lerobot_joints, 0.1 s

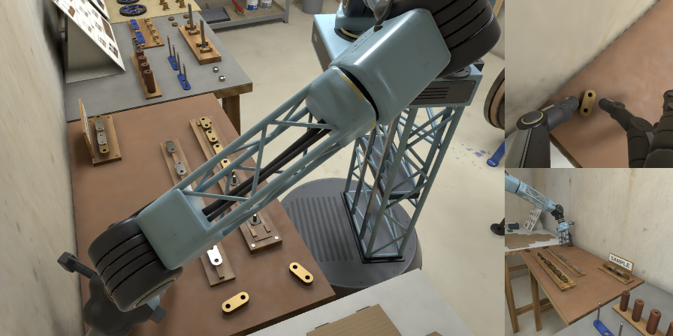R joints -83 73 -54 73 33 54 155, 617 606 36, 34 -26 -90, -47 -88 8, 35, tips 0 -30 176, 30 124 157, 0 28 178, -30 125 157. Torso joints 537. Camera 404 949 672, -4 -74 -67, -100 6 -1
{"j1.pos": -83.5, "j2.pos": 73.4, "j3.pos": -54.4, "j4.pos": 72.8, "j5.pos": 33.1, "j6.pos": 53.7, "j7.pos": 155.2, "grip.pos": 23, "thumb_x.pos": 0.0, "thumb_y.pos": -30.2, "thumb_z.pos": 176.0, "index_x.pos": 30.3, "index_y.pos": 124.0, "index_z.pos": 157.3, "middle_x.pos": 0.0, "middle_y.pos": 27.7, "middle_z.pos": 178.1, "ring_x.pos": -30.3, "ring_y.pos": 124.9, "ring_z.pos": 156.7, "t1.pos": 536.6}

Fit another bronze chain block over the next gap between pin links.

{"j1.pos": -83.3, "j2.pos": 74.0, "j3.pos": -54.1, "j4.pos": 72.8, "j5.pos": 33.4, "j6.pos": 52.9, "j7.pos": 155.3, "grip.pos": 23, "thumb_x.pos": 0.0, "thumb_y.pos": -30.8, "thumb_z.pos": 176.0, "index_x.pos": 30.3, "index_y.pos": 124.2, "index_z.pos": 157.1, "middle_x.pos": 0.0, "middle_y.pos": 27.4, "middle_z.pos": 178.1, "ring_x.pos": -30.3, "ring_y.pos": 124.9, "ring_z.pos": 156.6, "t1.pos": 536.7}
